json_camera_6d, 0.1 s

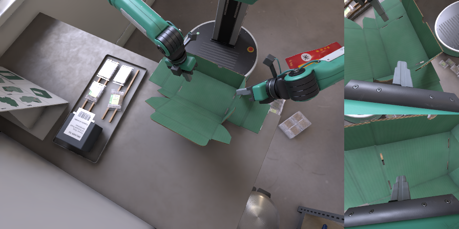R 67 -149 829, 36 43 83, 79 33 -51, 0. L 249 -82 736, -51 -1 86, 81 -33 48, 0. Base. Camera 1588, -7 -31 -95
{"right": {"position": [0.067, -0.149, 0.829], "rotation": [0.493, -0.842, 0.218, 0.791, 0.330, -0.514], "gripper": 0.000}, "left": {"position": [0.249, -0.082, 0.736], "rotation": [-0.285, -0.942, -0.175, 0.813, -0.334, 0.477], "gripper": 0.000}, "base": [0.000, 0.000, 0.000]}

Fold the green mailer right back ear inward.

{"right": {"position": [0.012, -0.170, 0.837], "rotation": [0.498, -0.857, 0.135, 0.690, 0.297, -0.659], "gripper": 0.000}, "left": {"position": [0.217, -0.092, 0.753], "rotation": [-0.560, -0.774, -0.296, 0.692, -0.633, 0.347], "gripper": 0.040}, "base": [0.000, 0.000, 0.000]}
